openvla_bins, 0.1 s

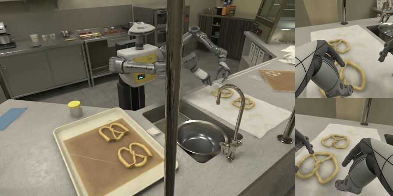R 466 -115 1525, 47 59 66, 54 40 -74, 23, tips 14 24 134, 17 78 136, 7 47 80, -11 43 71. L 575 -148 1576, -41 90 16, -57 -39 72, 32, tips 13 -17 134, 16 -84 135, 7 -47 80, -11 -43 71. Base. Camera 1670, -3 -87 -49

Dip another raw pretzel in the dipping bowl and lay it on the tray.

128 128 128 128 128 128 56 128 128 128 128 128 128 128 128 128 128 128 128 128 128 128 128 128 128 79 128 128 128 128 128 128 128 128 128 128 128 128 129 122 136
